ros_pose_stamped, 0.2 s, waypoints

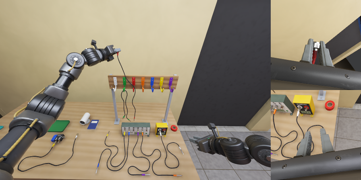R 492 -345 229, 67 23 -71, 33 -94 0, 22. L 847 119 664, 84 -54 1, -46 -71 53, 14. Base. Head 0 31. Camera 141 2 788, 85 0 -52, 0 -100 0
right_pose: {position: {x: 0.4923, y: -0.3454, z: 0.2294}, orientation: {x: -0.911, y: -0.154, z: -0.377, w: 0.062}}
right_gripper: {position: 0.0217}
left_pose: {position: {x: 0.8468, y: 0.1186, z: 0.6637}, orientation: {x: 0.704, y: -0.004, z: 0.599, w: 0.382}}
left_gripper: {position: 0.0139}
base: {forward: 0.0000, left: 0.0000, turn_left: 0.000}
head: {pan: -0.001, tilt: 0.549}

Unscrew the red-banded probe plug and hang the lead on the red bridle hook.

right_pose: {position: {x: 0.4917, y: -0.3468, z: 0.2288}, orientation: {x: -0.911, y: -0.154, z: -0.377, w: 0.063}}
left_pose: {position: {x: 0.8452, y: 0.1159, z: 0.6642}, orientation: {x: 0.708, y: -0.005, z: 0.595, w: 0.381}}
left_gripper: {position: 0.0000}
head: {pan: -0.004, tilt: 0.551}
